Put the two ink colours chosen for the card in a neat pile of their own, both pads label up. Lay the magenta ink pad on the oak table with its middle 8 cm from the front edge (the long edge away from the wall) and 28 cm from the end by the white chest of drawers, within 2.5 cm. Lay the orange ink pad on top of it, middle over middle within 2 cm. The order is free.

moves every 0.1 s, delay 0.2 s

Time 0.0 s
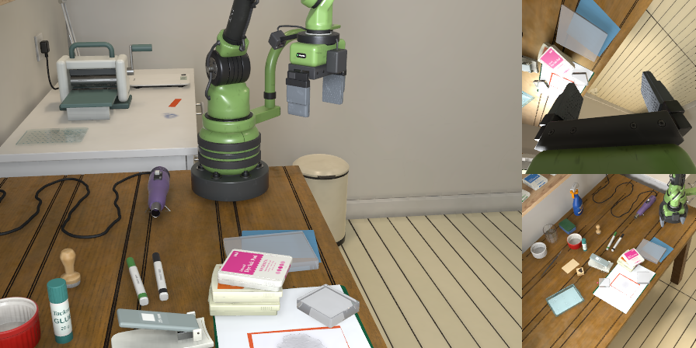C522 R526572504500600500562500578094

hold
R497504496500499500500
R493511490500498500500
R485521481500496500500
R478531471500493500500
R473539464500491500500
R470543460500488500500
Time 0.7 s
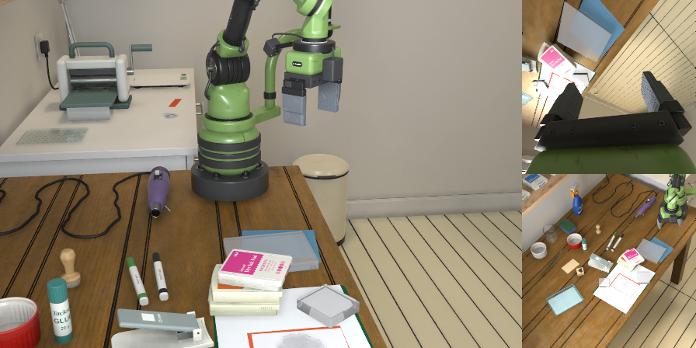C522 R523577500500600500560500580094

R468545458499486500500
R468546458499485500500
R468546457499485500500
R468546457499485501500
R468546457499486501500
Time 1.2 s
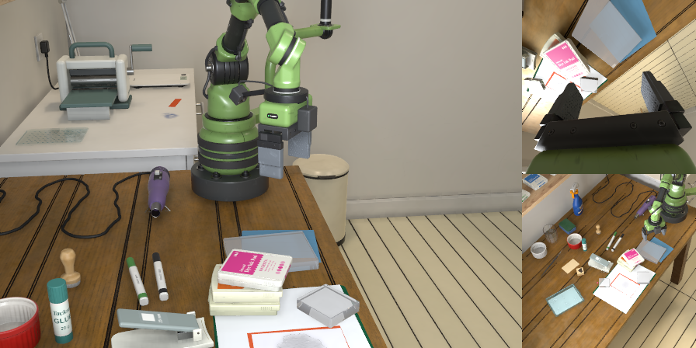C522 R511594484501600501545499589094

R468546458499487501500
R470542461499490500500
R474536467499493500500
R480527475499496500500
R487519483
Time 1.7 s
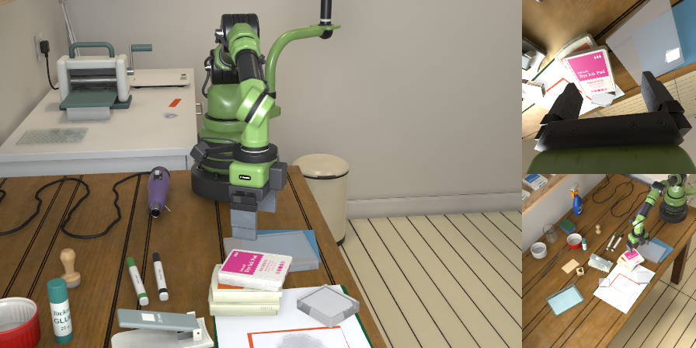C522 R499612467500600501529499596094

R493511489
R496506493
R498503496
hold
hold
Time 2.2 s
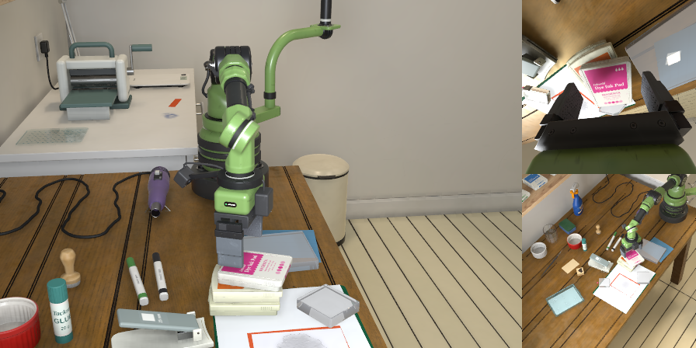C522 R495618461500600500526500596094

hold
R501501500
R505506498500499500500
R509512497
R510517496
R509520496
R507517497
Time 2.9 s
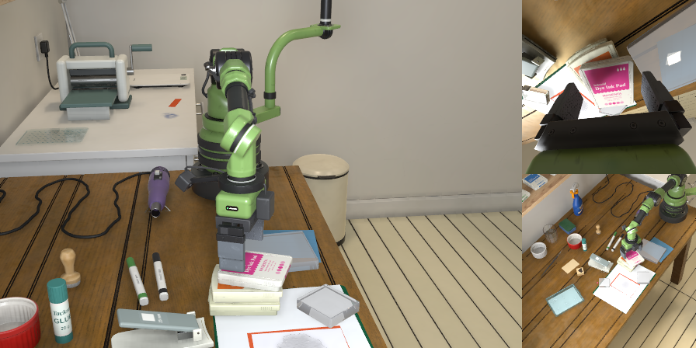C522 R495619461500600500526500597094

R505513498
hold
R501505500
hold
hold
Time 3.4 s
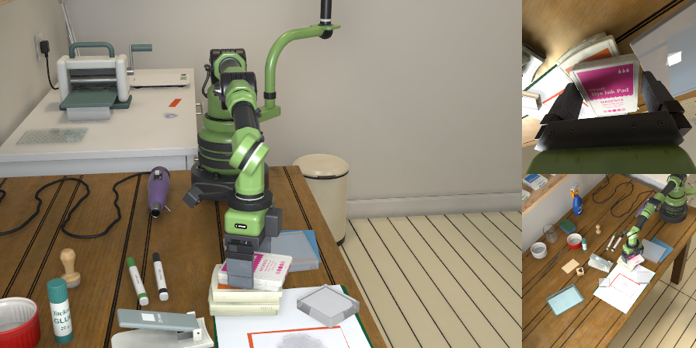C522 R498626460500600500525500597094

hold
R500500500500500500472
hold
hold
hold
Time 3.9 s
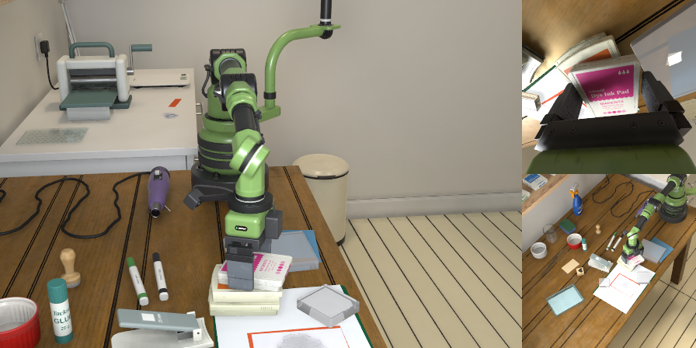C522 R498627460500600500525500597088

R500498500
R500490501
R501481503
R502477507
R502478511
R502485510
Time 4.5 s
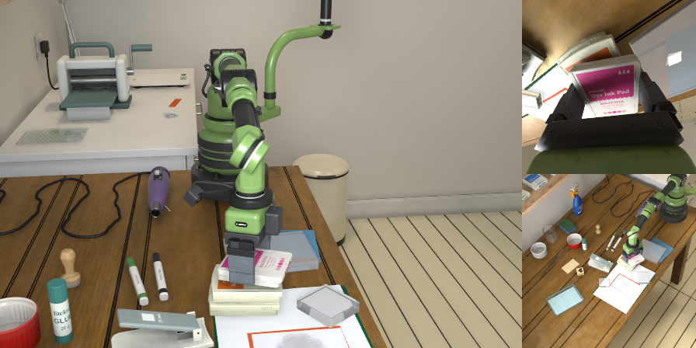C522 R498624460500600500525500597083

R501492507
hold
hold
hold
hold
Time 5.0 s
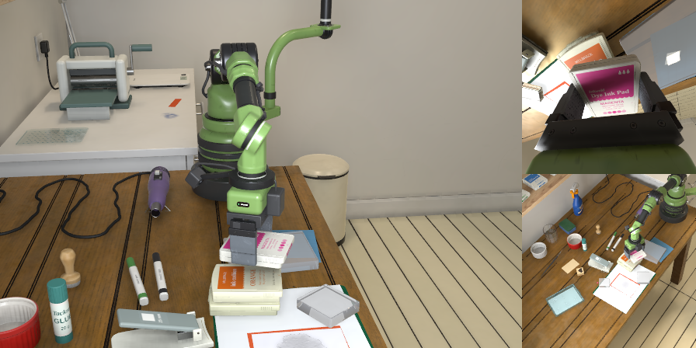C522 R499619463500600500525500597083

R502500510500499500500
R504501521500498500500
R507502536500496500500
R509502548500495500500
R511503558501493500500
R512503565501491500500
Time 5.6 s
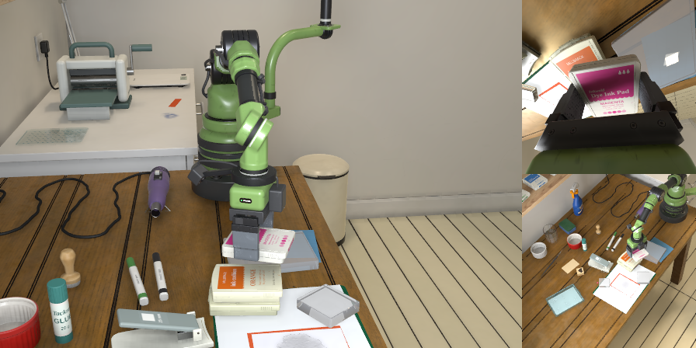C522 R500619467500600500524500597083

R513503569501490500500
R513503571501489500500
R512504572501488500500
R512504571501487500500
R512504571501488500500
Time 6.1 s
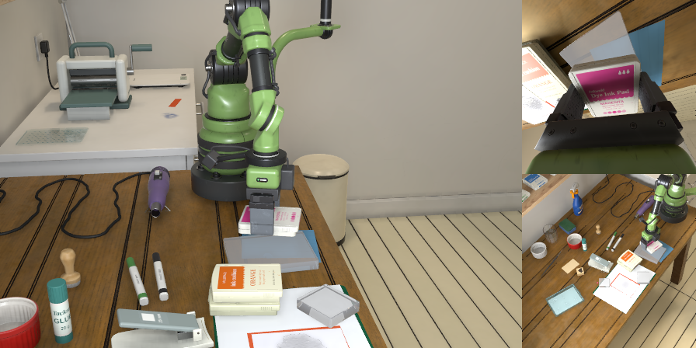C522 R505620493500600499512501599083

R513505571501488500500
R512512568501489500500
R512521564501490500500
R509529551501493500500
R505534536501495500500
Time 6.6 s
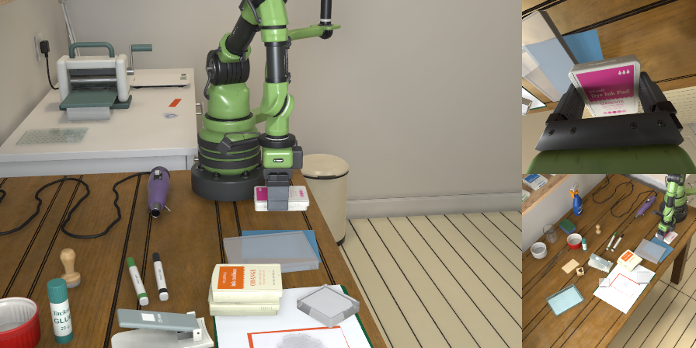C522 R510623521500600499495501600083

R503531520
R501524510
R501515504
R500509501500500500511
R500505500
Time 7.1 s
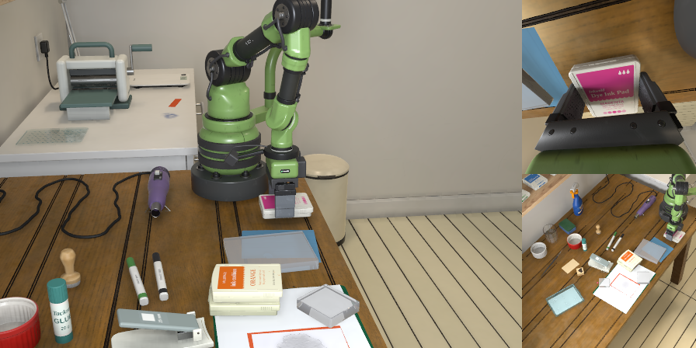C522 R513634535500600500488500599083

hold
hold
hold
hold
R500488500
R499476498
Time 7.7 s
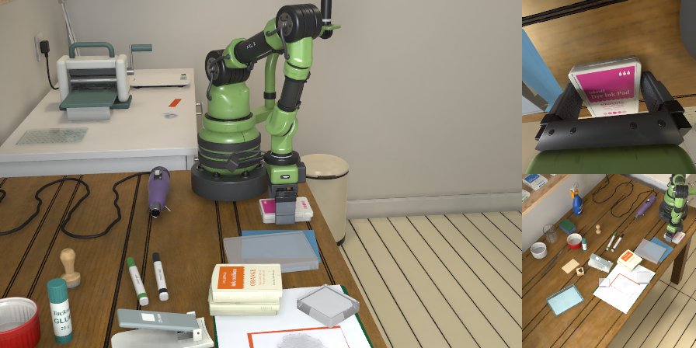C522 R513637535500600500488500599094

R496464486
R492460471500501500500
R487467453499502500500
R482479439499503500500
R479489431499503500500
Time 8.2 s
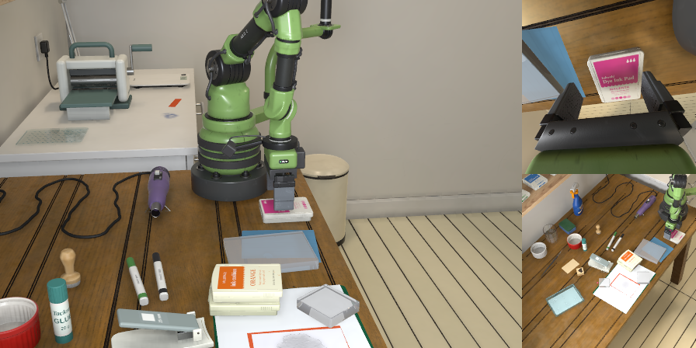C522 R512627532501600500488500599094

R478495427499503500500
R477498425498503500500
R477499425497504500500
R477499425497504500500
R477500425498504500500
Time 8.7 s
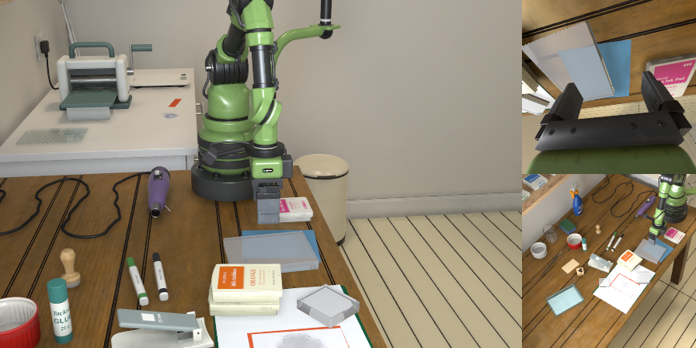C522 R504622503501600499492501600094

R478500427498504500500
R479501430
R480502436498503501500
R482503444
R486504455
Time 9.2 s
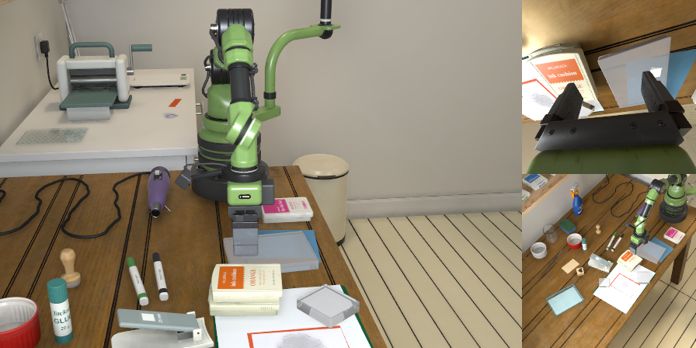C522 R495622474501600497497503600094

R490504468498501500500
R494503480
R496502489
R498501494
hold
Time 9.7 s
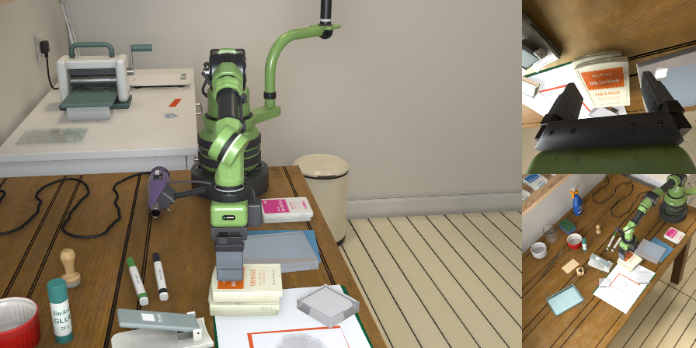C522 R491623459501600495499505600094

hold
hold
hold
R507505499
R513510498
R517516498
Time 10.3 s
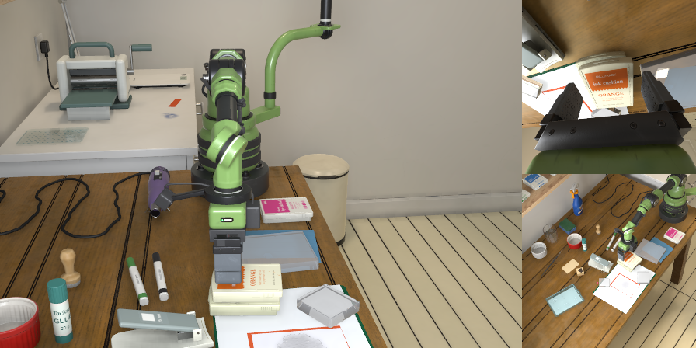C522 R490623458501600495499505600094

R515518498499500500500
R511516499
R507512499
R504508499
hold
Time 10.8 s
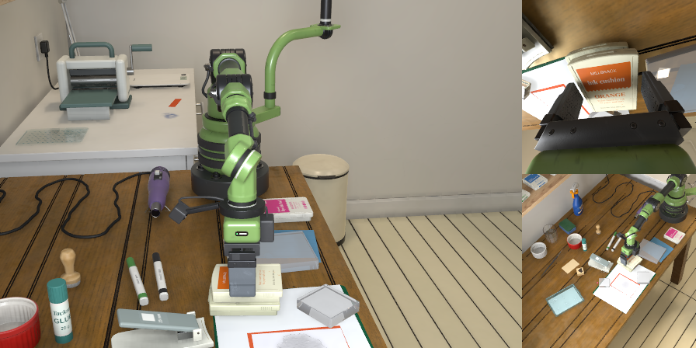C522 R496629457500600494499506600094

hold
R500501500
hold
R500501500500500500472
hold
hold
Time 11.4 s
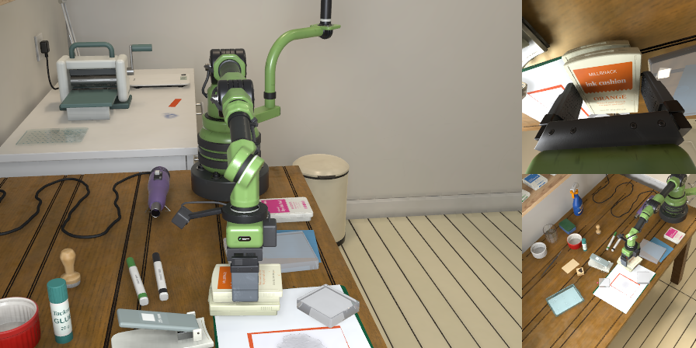C522 R497631457501600494499506600094

hold
R500495501
R501485502
R501478505
R502477510
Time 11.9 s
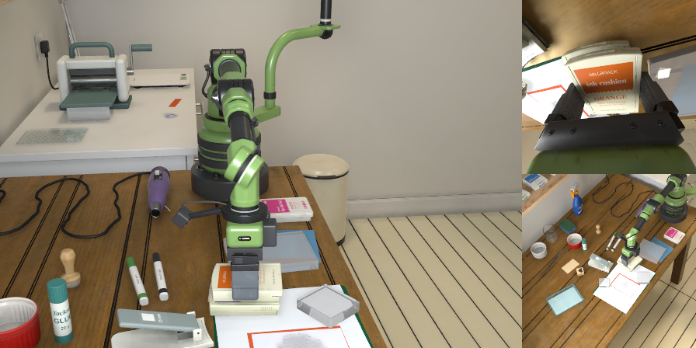C522 R497630457501600494499506600085

R502482511
R502489508
hold
R501498502
hold
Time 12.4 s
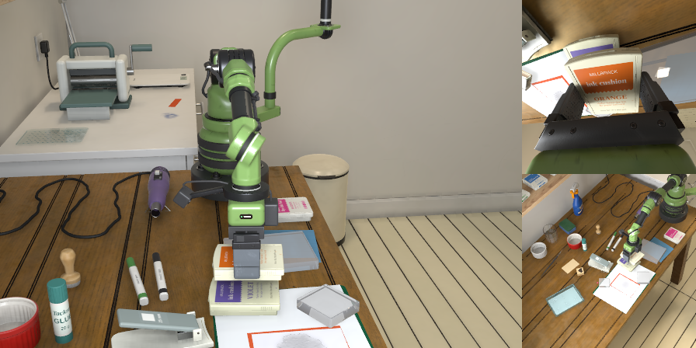C522 R497623460501600494499506600085

hold
hold
R502500510
R505500521
R509499536500499500500
R512499549500498500500
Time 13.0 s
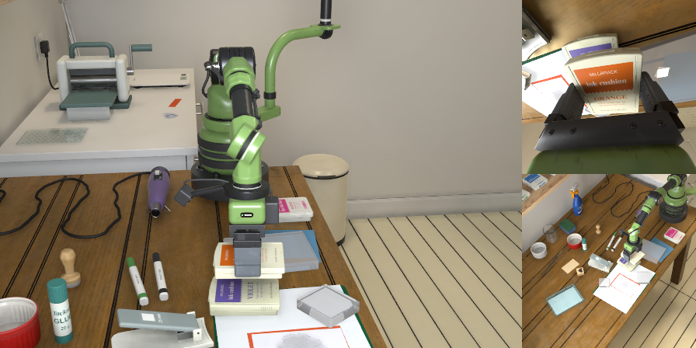C522 R497623461501600494499506600085

R515499559501497500500
R516499565501497500500
R517499568501497500500
R517499570501497500500
R517499570501497500500
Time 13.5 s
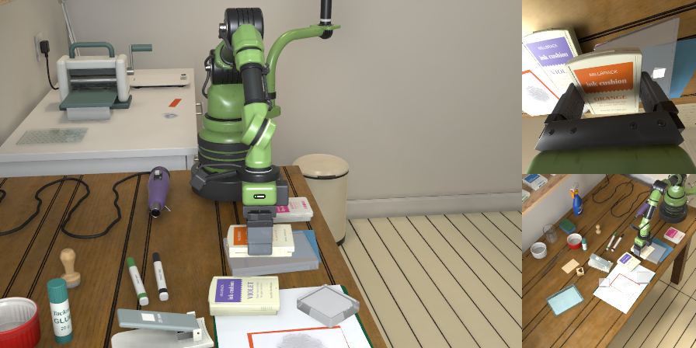C522 R502623477501600493497507600085

R517499570502496499500
R517500570
R517500570502497499500
R517503569502497499500
R516507567502497499500
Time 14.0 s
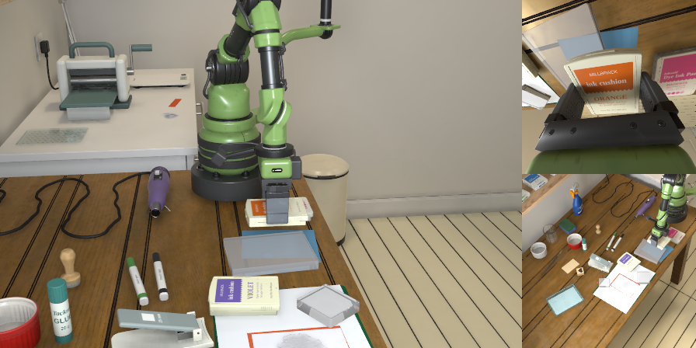C522 R509622507501600494492506599085

R511515558500498500500
R506522545499498501500
R501522528
R499518515500499501500
R498512507
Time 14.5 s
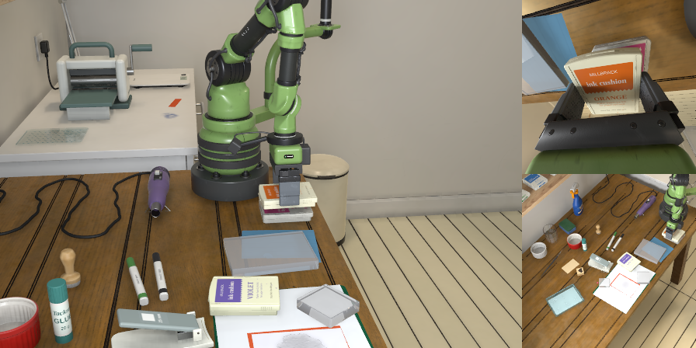C522 R515626532502600494489506599086

R499508503500500501510
hold
hold
hold
hold
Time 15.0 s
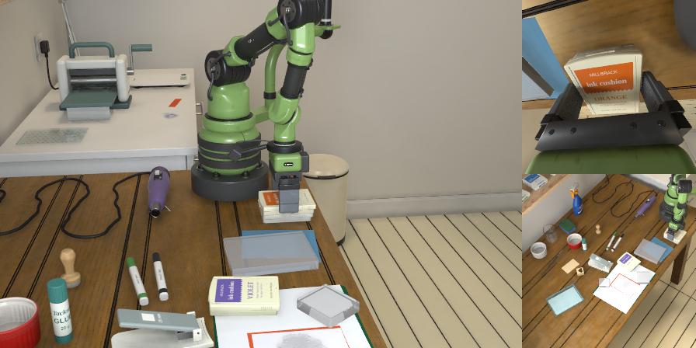C522 R514631536501600494488506599094

hold
R505491501501500499500
R510481502502500498500
R516466498503500498500
R518455492503500500500
R515451482503500502500
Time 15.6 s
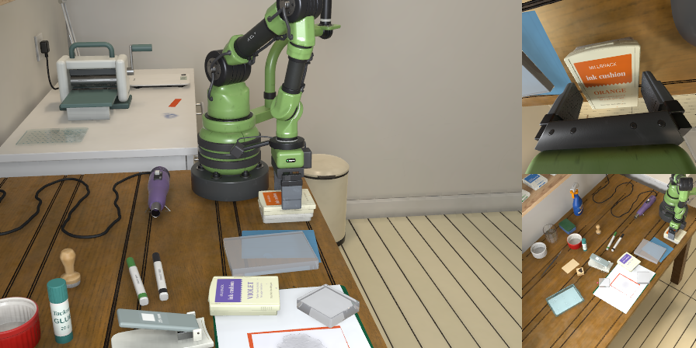C522 R516628536502600495488505599094

R509453474503500503500
R504462474
R501472478502500501500
R500484486
hold
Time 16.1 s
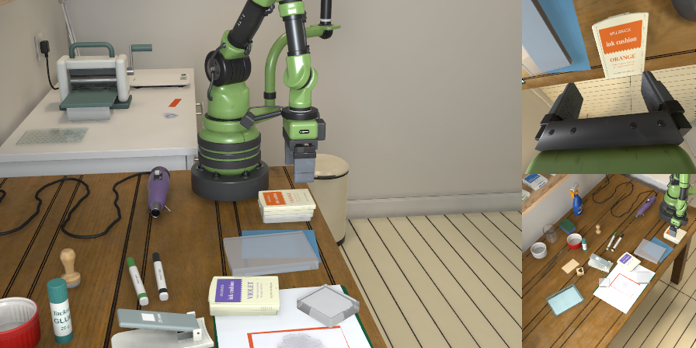C522 R521612529501600499488501599094

hold
hold
hold
hold
hold
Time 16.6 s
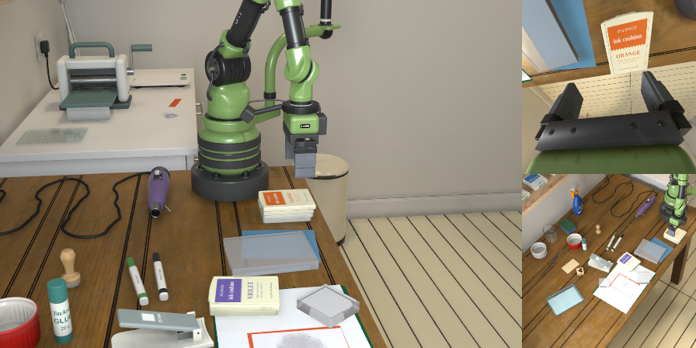C522 R521608526500600500488500599094

hold
hold
hold
hold
hold
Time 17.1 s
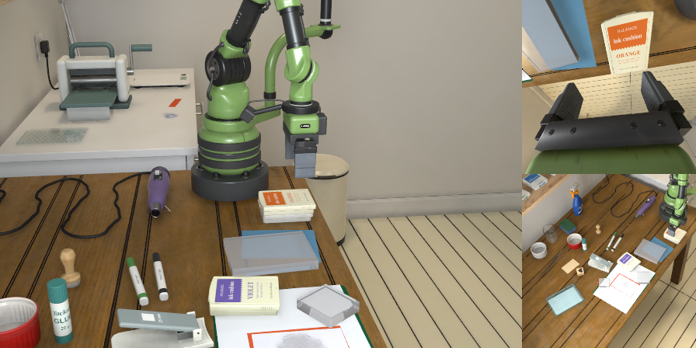C522 R521608526500600500488500599094

done
